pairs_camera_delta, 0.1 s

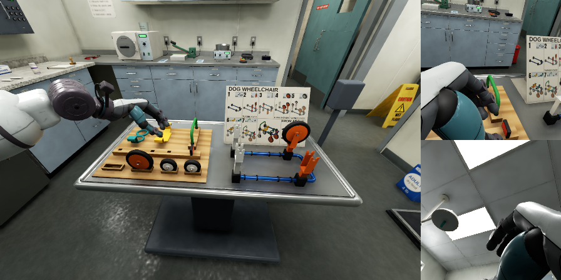R 579 -16 366, -78 -47 41, 16 -79 -59, 50, tips 22 23 153, 30 93 155, 6 93 154. L -182 -43 572, 63 63 46, -4 62 -78, 34, tips 22 -31 153, 34 -85 155, 9 -85 154. Base. Head 3 36. Camera 510, 0 -81 -59

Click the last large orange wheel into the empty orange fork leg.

R: position x=+0 y=+0 z=+0 grip=+1 index index_x=+0 index_y=+0 index_z=+0 middle middle_x=+0 middle_y=+0 middle_z=+0 | L: position x=-50 y=+21 z=+7 rotation rx=-0.5 ry=-0.3 rz=+0.4 grip=-1 thumb thumb_x=+0 thumb_y=-1 thumb_z=+0 index index_x=+0 index_y=+0 index_z=+0 middle middle_x=+0 middle_y=+0 middle_z=+0 | base forward=+0 left=+0 turn_left=+0.0 | head pan=-0.2 tilt=+0.1
